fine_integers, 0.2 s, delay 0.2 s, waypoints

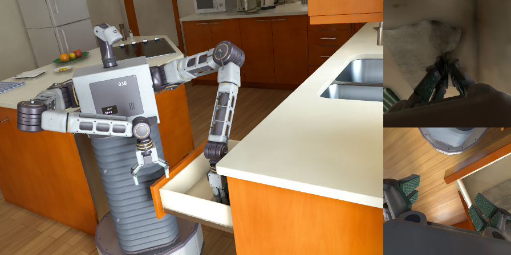R 422 81 762, 0 0 -100, 0 100 0, 112. L 505 345 636, 0 0 -100, 76 -65 0, 7. Camera 1808 94 1546, -91 12 -39, 19 97 -14
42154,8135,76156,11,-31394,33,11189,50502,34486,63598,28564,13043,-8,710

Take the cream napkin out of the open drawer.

42178,8162,76192,12,-31405,16,11194,50467,34453,63602,28567,13056,-50,771
